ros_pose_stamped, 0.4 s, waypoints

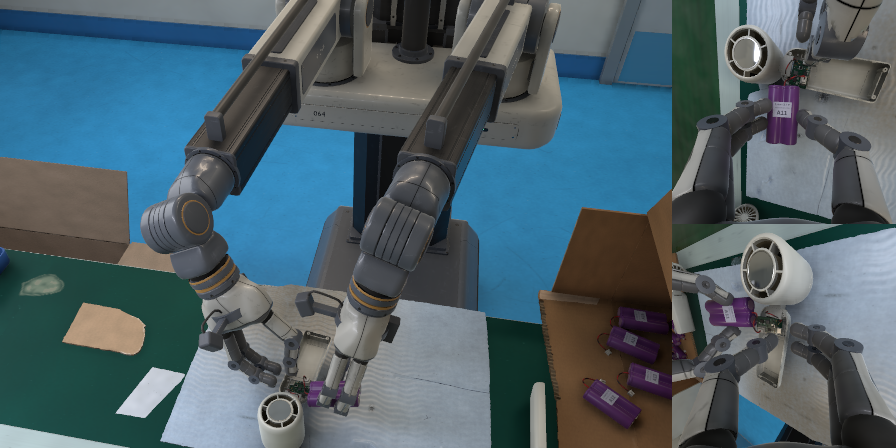R 714 -103 803, 19 51 -84, 8 -86 -50, 13, tips 0 -15 145, 12 14 146, -12 15 146. L 736 -22 819, 23 -24 -94, -97 -3 -23, 28, tips 0 22 145, 12 -21 146, -12 -25 146. Camera 1151 61 1503, -72 -14 -68, -18 98 -1
right_pose: {position: {x: 0.7142, y: -0.1028, z: 0.8029}, orientation: {x: -0.959, y: -0.012, z: -0.102, w: 0.264}}
right_gripper: {position: 0.0126}
right_thumb: {thumb_x: 0.0000, thumb_y: -0.0150, thumb_z: 0.1447}
right_index: {index_x: 0.0115, index_y: 0.0145, index_z: 0.1460}
right_middle: {middle_x: -0.0115, middle_y: 0.0149, middle_z: 0.1460}
left_pose: {position: {x: 0.7362, y: -0.0218, z: 0.8187}, orientation: {x: 0.698, y: -0.696, z: 0.167, w: 0.005}}
left_gripper: {position: 0.0278}
left_thumb: {thumb_x: 0.0000, thumb_y: 0.0221, thumb_z: 0.1451}
left_index: {index_x: 0.0115, index_y: -0.0206, index_z: 0.1459}
left_middle: {middle_x: -0.0115, middle_y: -0.0251, middle_z: 0.1459}

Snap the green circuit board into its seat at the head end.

right_pose: {position: {x: 0.7176, y: -0.1032, z: 0.8013}, orientation: {x: -0.954, y: -0.014, z: -0.088, w: 0.287}}
right_gripper: {position: 0.0139}
right_thumb: {thumb_x: 0.0000, thumb_y: -0.0159, thumb_z: 0.1447}
right_index: {index_x: 0.0115, index_y: 0.0154, index_z: 0.1460}
right_middle: {middle_x: -0.0115, middle_y: 0.0139, middle_z: 0.1464}
left_pose: {position: {x: 0.7329, y: -0.0245, z: 0.8203}, orientation: {x: 0.717, y: -0.680, z: 0.157, w: -0.007}}
left_gripper: {position: 0.0130}
left_thumb: {thumb_x: 0.0000, thumb_y: 0.0102, thumb_z: 0.1411}
left_index: {index_x: 0.0115, index_y: -0.0159, index_z: 0.1452}
left_middle: {middle_x: -0.0115, middle_y: -0.0114, middle_z: 0.1413}
